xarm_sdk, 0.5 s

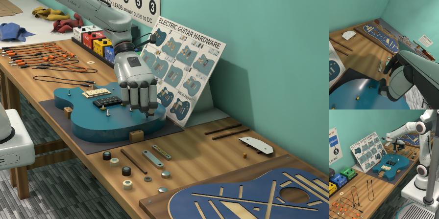R 498 -229 879, 2 -9 -100, -1 -100 9, 7, tips 24 46 155, 25 87 157, 9 62 105, -14 57 94, -30 55 85. Base. Camera -66 -1515 1520, 40 82 -41, 90 -43 2
arm.set_servo_cartesian([498.3, -228.6, 879.4, 174.6, -1.2, -0.7])
arm.set_gripper_position(43)
arm.move_thumb(23.9, 46.4, 155.1)
arm.move_index(25.3, 87.3, 156.9)
arm.move_middle(9.2, 62.0, 105.0)
arm.move_ring(-13.6, 56.9, 93.6)
arm.move_little(-30.4, 55.3, 84.6)
base.move(0.0, 0.0, 0.0)

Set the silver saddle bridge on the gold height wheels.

arm.set_servo_cartesian([500.7, -292.7, 866.6, 174.6, -0.3, -45.4])
arm.set_gripper_position(40)
arm.move_thumb(23.4, 46.4, 155.1)
arm.move_index(24.7, 87.6, 157.0)
arm.move_middle(8.4, 61.6, 104.5)
arm.move_ring(-13.6, 56.7, 93.4)
arm.move_little(-30.0, 54.9, 84.2)
base.move(-0.1, 0.0, 0.0)
